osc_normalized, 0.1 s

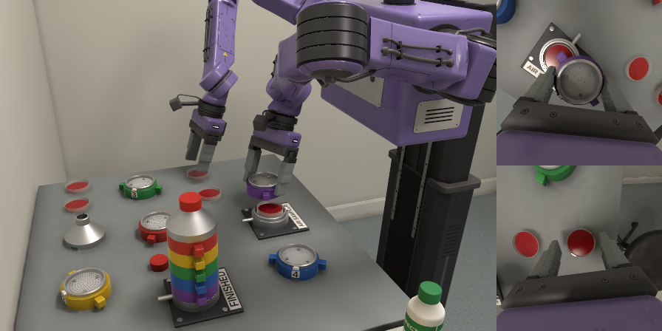R 447 -186 843, 31 5 -95, 16 -99 0, 66. L 344 23 869, 30 16 -94, 49 -87 1, 77. Base. Camera 654 843 1331, -28 -86 -43, -95 31 0

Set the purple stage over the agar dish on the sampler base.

[0.000, 0.000, 0.000, 0.000, 0.000, 0.000, -0.41, 0.004, 0.061, -0.009, -0.002, 0.003, 0.090, -0.51, 0.000, 0.000, 0.000]
